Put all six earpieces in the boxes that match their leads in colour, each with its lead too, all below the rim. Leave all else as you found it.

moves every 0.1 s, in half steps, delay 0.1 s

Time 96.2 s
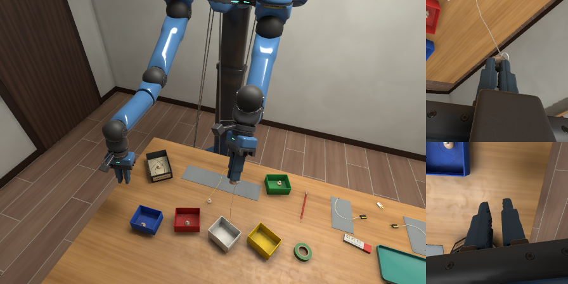C544 R417689393496599485400497505017e440625479 L517636358485583447537455419007e542641446

hold
hold
hold
hold
hold
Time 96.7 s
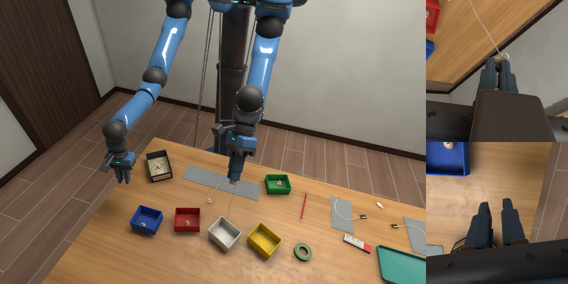C544 R417689393496599485400497505017e440625479 L517636358485583447537455419007e542641446

hold
hold
hold
hold
hold
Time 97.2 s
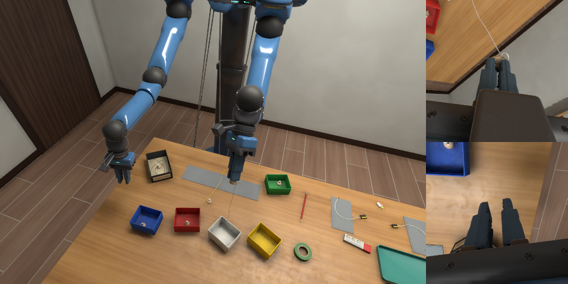C544 R417689393496599485400497505017e440625479 L517636358485583447537455419007e542641446

L502508499503500498500
L503516498506500498500
L505526497508500497500
L507534496509500496500
L508544497513502494500
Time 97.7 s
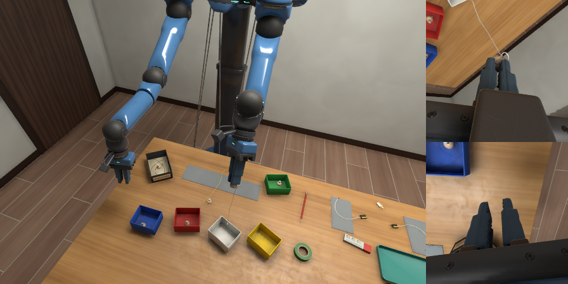C544 R417689393496599485400497505017e440625479 L518642357487587452536459416007e542641446

L507550500513504494500
L506558506512508492500
L505562511512514490500
L503562515509526485500
L500558519505540482500
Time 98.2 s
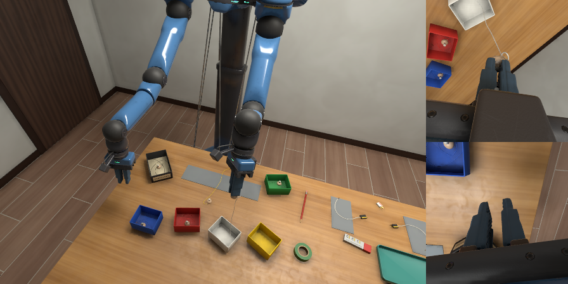C544 R417689393496599485400497505017e440625479 L520658359491593464521466408007e543643448

L499556520501550480500
L500556519500556478500
L500552514498560478500
L499550513498560478500
L499548506497560481500
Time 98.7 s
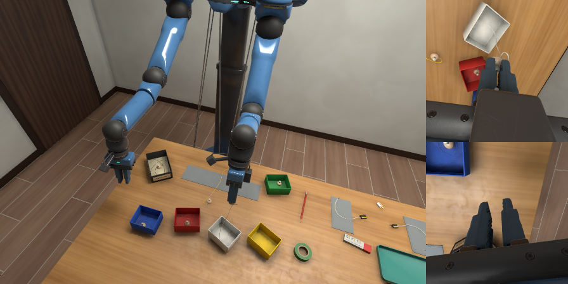C544 R417689393496599485400497505017e440625479 L519674363492595469464468412007e543648453

L502546499497560481500
L503542491496560479500
L504540483494560480500
L507538477494560480500
L508536471494560480500
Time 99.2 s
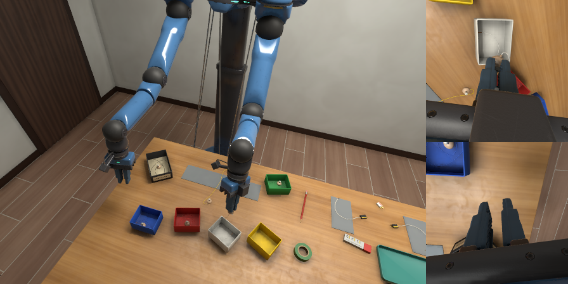C544 R417689393496599485400497505017e440625479 L520686360493595470417477449007e544648453

L508532464495560482500
L510530460497560481500
L511528457494560480500
L509526459494560480500
L505526463494562480500
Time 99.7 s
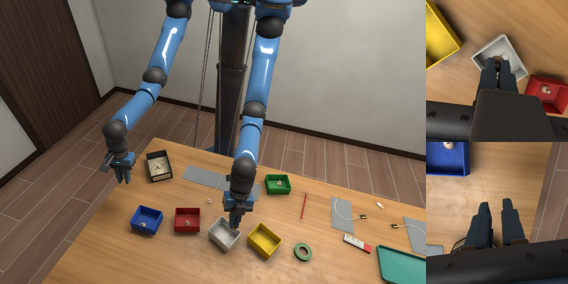C544 R417689393496599485400497505017e440625479 L523695349493595470400494504007e544640445

L501524471494564480500
L495524482495568477500
L490526492495574477500
L483526504495578477500
L479524511492580477500
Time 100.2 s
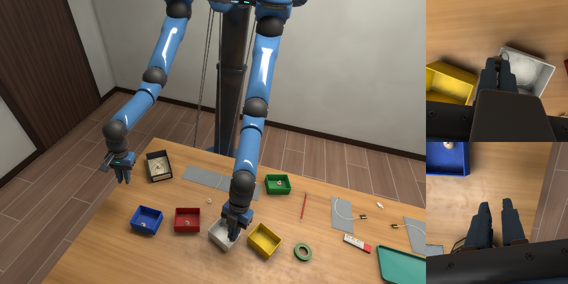C544 R417689393496599485400497505017e440625479 L521703345493595470427515566007e543633439

L476526518492582477500
L478526521494582475500
L481522522493582474500
L482520524493584474500
L485520524494586475500
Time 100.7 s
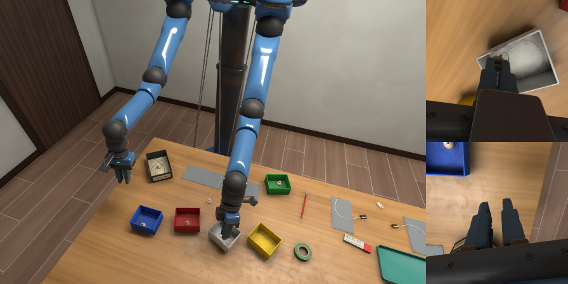C544 R417689393496599485400497505017e440625479 L515709350492595470501530595007e541638443

L488520522494584475500
L490520518491584475500
L493518514491584475500
L495516510494582475500
L495516508494580475500
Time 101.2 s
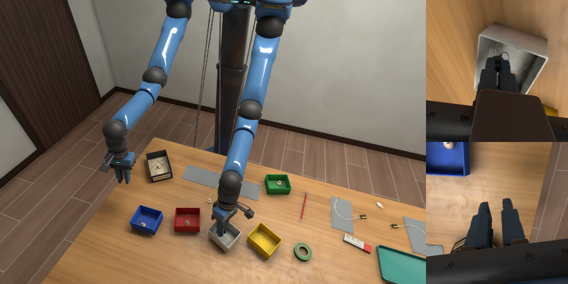C544 R417689393496599485400497505017e440625479 L512715355491595471575526561007e540641447

L498516504492580477500
L499514503492578477500
L502512499493572478500
L502510499493560481500
L502504499495534489500
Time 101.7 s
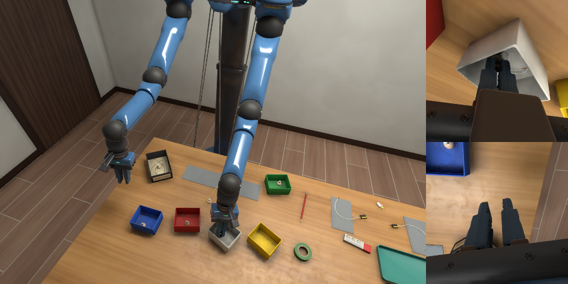C544 R417689393496599485400497505017e440625479 L512719355491595470600508496007e540640446

hold
hold
L500500500
L500500500500500500500
hold
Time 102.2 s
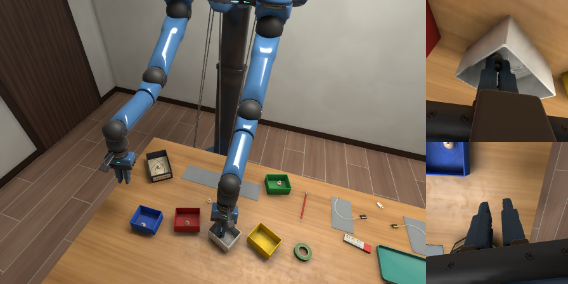C544 R417689393496599485400497505017e440625479 L512719355491595471599506491007e539640445

L500500500500500500510
hold
hold
hold
L499496503
L502486506503500501500
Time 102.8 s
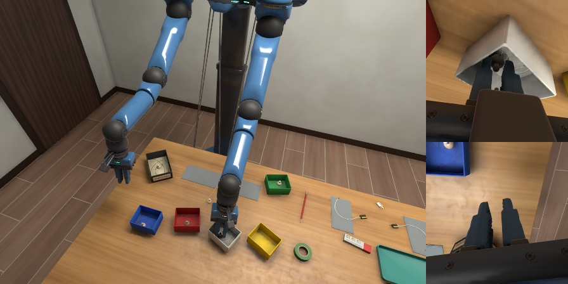C544 R417689393496599485400497505017e440625479 L512719355491595471599506491017e539640446

L504472509506494501500
L506456513509472506500
L504444517512446511500
L504448517515424516500
L503456515515412519500
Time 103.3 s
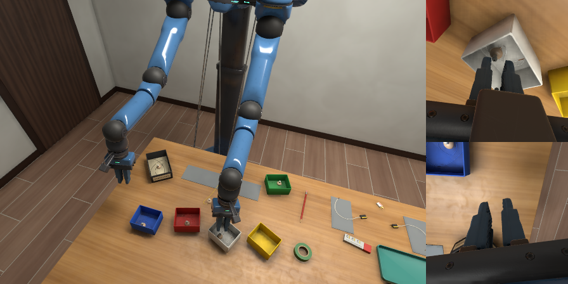C544 R417689393496599485400497505017e440625479 L513708358492597476597513521017e540643449

L504462517512408519500
L500464519512406519500
L498466523514404517500
L496468527512404516500
L492474531512406516500
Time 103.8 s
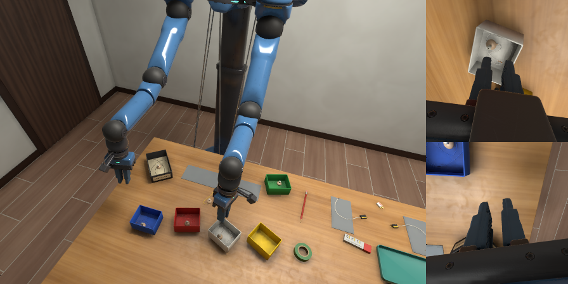C544 R417689393496599485400497505017e440625479 L513698363494598481540519590017e540645451

L489480535511406514500
L488484536511404514500
L486486537510404512500
L487492539509404511500
L485496540509404511500
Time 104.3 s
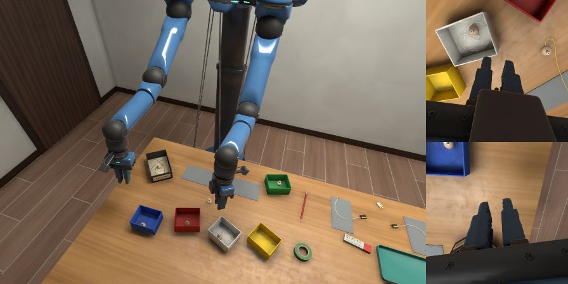C544 R417689393496599485400497505017e440625479 L510693373496599487451510587017e539649456

L483498540511404510500
L483500540511404510500
L483504540510404508500
L483508540509404506500
L484510539508404505500
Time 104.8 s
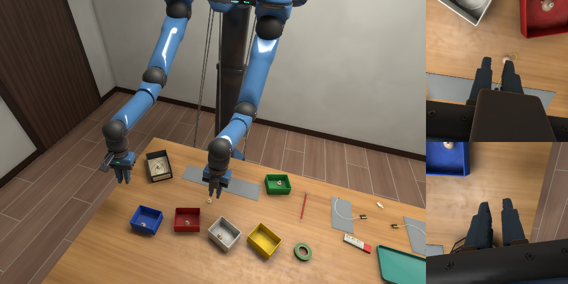C544 R417689393496599485400497505017e440625479 L505694385497600492401498513017e537653461

L485514536508404505500
L487522532508404502500
L490528525507404500500
L493534519506408501500
L496534512506418501500
